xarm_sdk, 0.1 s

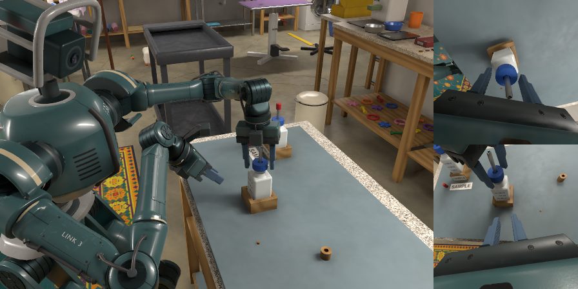R 390 81 167, 51 45 -73, 67 -74 0, 25. L 491 177 156, 7 -5 -100, 100 0 7, 58. Base. Camera 601 -647 703, -23 83 -50, 97 25 -3
right.set_servo_cartesian([390.5, 81.4, 167.4, 179.7, -42.8, 42.3])
right.set_gripper_position(190)
left.set_servo_cartesian([490.6, 177.1, 155.9, 175.7, 2.8, 89.7])
left.set_gripper_position(451)
base.move(0.0, 0.0, 0.0)

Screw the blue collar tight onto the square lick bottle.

right.set_servo_cartesian([390.6, 81.3, 167.9, 179.8, -42.9, 42.3])
left.set_servo_cartesian([490.7, 177.0, 155.8, 179.8, 0.3, 109.5])
left.set_gripper_position(419)
